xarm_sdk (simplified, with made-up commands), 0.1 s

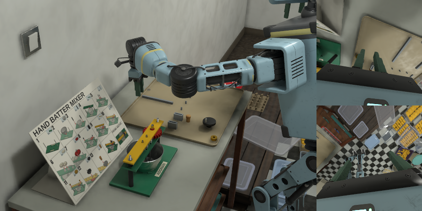R 383 -347 346, 0 0 -100, 0 -100 0, 110. L 521 514 151, -5 -1 -100, 54 -84 -1, 26. Base. Camera -730 1453 1067, 65 -54 -53, -64 -77 1
right.set_servo_cartesian([382.6, -347.0, 346.2, -180.0, -0.2, 0.0])
right.set_gripper_position(850)
left.set_servo_cartesian([520.9, 513.8, 151.0, -179.2, 2.8, 32.6])
left.set_gripper_position(204)
base.move(0.0, 0.0, 0.0)

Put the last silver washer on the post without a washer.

right.set_servo_cartesian([382.7, -347.1, 346.0, -180.0, -0.1, 0.0])
left.set_servo_cartesian([553.4, 486.4, 121.6, -179.3, 0.6, 41.8])
base.move(0.1, 0.0, 0.0)
